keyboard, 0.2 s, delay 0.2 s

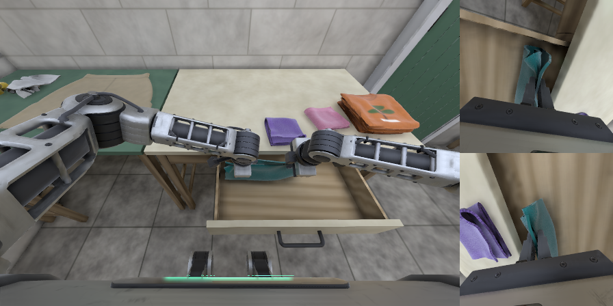R 216 459 308, 0 92 38, 0 38 -92, 7. L 35 460 306, 0 93 38, -1 -38 93, 7. Base. Head 0 52. Camera 1238, 0 79 62, 100 0 0

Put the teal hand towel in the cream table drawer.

R> f7 s16 k1 x2 L> f6 s16 k1 x2
